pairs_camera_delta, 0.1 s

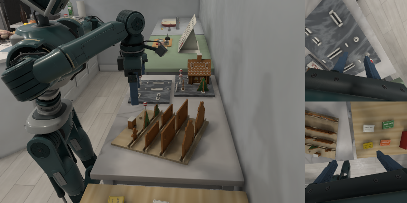R -52 -29 797, 4 89 46, 2 46 -89, 110. L -77 -193 1677, 4 89 45, -58 -35 74, 46. Base. Camera 722, -4 -89 -46

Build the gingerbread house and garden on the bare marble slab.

R: position x=+0 y=+0 z=+0 | L: position x=+5 y=+22 z=-51 rotation rx=-0.2 ry=+2.0 rz=+1.4 grip=+2
